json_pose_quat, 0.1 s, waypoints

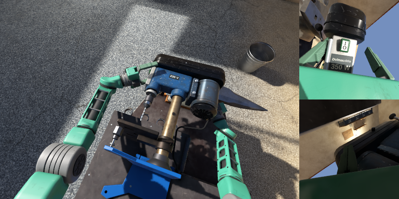R 661 -194 771, 87 50 -3, -50 86 9, 0. L 652 97 869, 57 -82 -1, 9 5 99, 104. Base. Camera 254 15 1490, 36 10 -93, 26 -96 0
{"right": {"position": [0.661, -0.194, 0.771], "rotation": [0.665, -0.155, 0.700, 0.209], "gripper": 0.000}, "left": {"position": [0.652, 0.097, 0.869], "rotation": [0.680, 0.669, 0.245, 0.173], "gripper": 0.104}, "base": [0.000, 0.000, 0.000]}

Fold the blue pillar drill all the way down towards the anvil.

{"right": {"position": [0.670, -0.196, 0.793], "rotation": [0.693, -0.160, 0.669, 0.214]}, "left": {"position": [0.659, 0.098, 0.890], "rotation": [0.699, 0.653, 0.234, 0.171]}}
